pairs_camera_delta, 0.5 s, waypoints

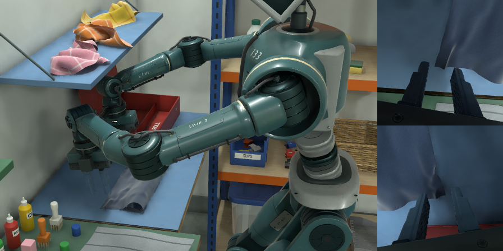R -195 75 1606, 17 91 39, -97 9 23, 30. L -238 170 1399, 16 91 38, 97 -7 -24, 30. Base. Camera 799, 0 -91 -42

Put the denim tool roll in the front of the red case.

R: position x=+22 y=-1 z=-31 rotation rx=+1.1 ry=-2.4 rz=+5.2 grip=+26 | L: position x=+32 y=+3 z=-48 rotation rx=+1.3 ry=-2.3 rz=+5.1 grip=+9 | base forward=+0 left=+0 turn_left=+0.0
